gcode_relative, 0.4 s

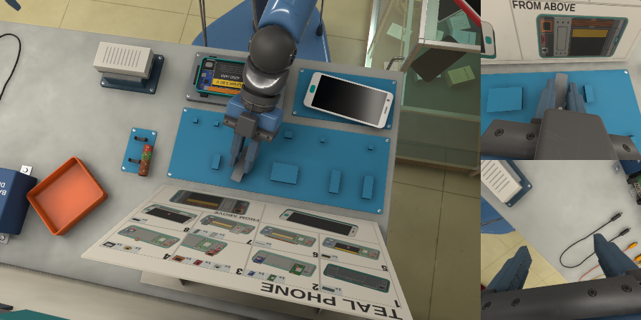R 521 -272 1046, 8 5 -100, 97 -25 7, 94. L 546 215 881, 72 1 -69, 1 -100 0, 19. Base. Camera 698 357 1620, -20 -19 -96, -41 91 -9

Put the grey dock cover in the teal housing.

T2 G91 G1 X-49.6 Y-50.2 Z14.2 A-2.7 B0.1 C4.4 S17.6
